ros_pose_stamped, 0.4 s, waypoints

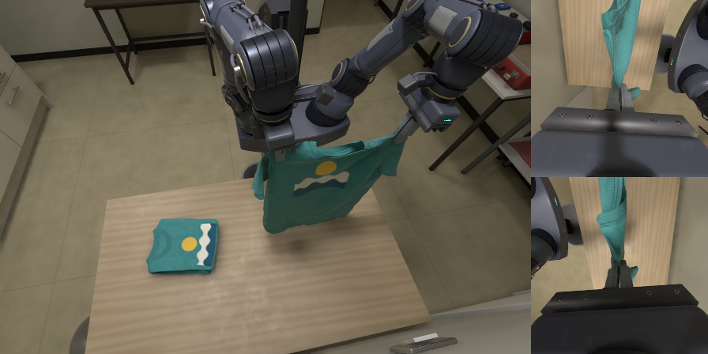R 480 -168 522, 0 14 -99, 100 0 0, 2. L 479 109 522, 0 -14 -99, -100 0 0, 2. Base. Camera 803 -265 969, -51 11 -85, 19 98 1
right_pose: {position: {x: 0.4797, y: -0.1677, z: 0.5222}, orientation: {x: -0.704, y: -0.707, z: -0.050, w: 0.047}}
right_gripper: {position: 0.0025}
left_pose: {position: {x: 0.4794, y: 0.1088, z: 0.5220}, orientation: {x: 0.705, y: -0.705, z: 0.050, w: 0.051}}
left_gripper: {position: 0.0024}
base: {forward: 0.0000, left: 0.0000, turn_left: 0.000}

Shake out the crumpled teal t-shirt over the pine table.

right_pose: {position: {x: 0.4801, y: -0.1734, z: 0.5217}, orientation: {x: -0.705, y: -0.706, z: -0.049, w: 0.046}}
right_gripper: {position: 0.0000}
left_pose: {position: {x: 0.4796, y: 0.1143, z: 0.5214}, orientation: {x: 0.706, y: -0.705, z: 0.050, w: 0.051}}
left_gripper: {position: 0.0000}
